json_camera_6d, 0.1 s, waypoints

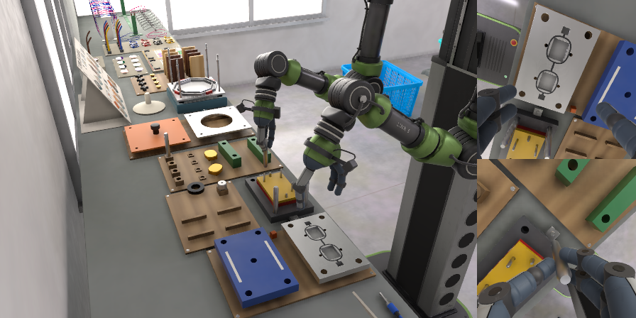R 79 -43 1251, 6 80 60, 34 -58 74, 2, tips 0 -9 145, 12 12 146, -12 9 146. L 182 83 950, 3 85 52, -82 32 -47, 87, tips 0 53 145, 12 -51 147, -12 -51 147. Base. Camera 737, -3 -85 -52
{"right": {"position": [0.079, -0.043, 1.251], "rotation": [-0.939, -0.164, 0.303, 0.340, -0.583, 0.738], "gripper": 0.002, "thumb": [0.000, -0.009, 0.145], "index": [0.012, 0.012, 0.146], "middle": [-0.012, 0.009, 0.146]}, "left": {"position": [0.182, 0.083, 0.950], "rotation": [0.571, 0.414, -0.708, -0.820, 0.321, -0.474], "gripper": 0.087, "thumb": [0.000, 0.053, 0.145], "index": [0.012, -0.051, 0.147], "middle": [-0.012, -0.051, 0.147]}, "base": [0.000, 0.000, 0.000]}

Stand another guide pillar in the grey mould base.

{"right": {"position": [0.113, -0.037, 1.246], "rotation": [-0.939, -0.158, 0.306, 0.339, -0.582, 0.739], "gripper": 0.000, "thumb": [0.000, -0.002, 0.141], "index": [0.012, 0.005, 0.143], "middle": [-0.012, 0.004, 0.144]}, "left": {"position": [0.181, 0.083, 0.950], "rotation": [0.568, 0.411, -0.713, -0.822, 0.321, -0.470], "gripper": 0.088, "thumb": [0.000, 0.053, 0.145], "index": [0.012, -0.050, 0.147], "middle": [-0.012, -0.052, 0.147]}, "base": [0.000, 0.000, 0.001]}
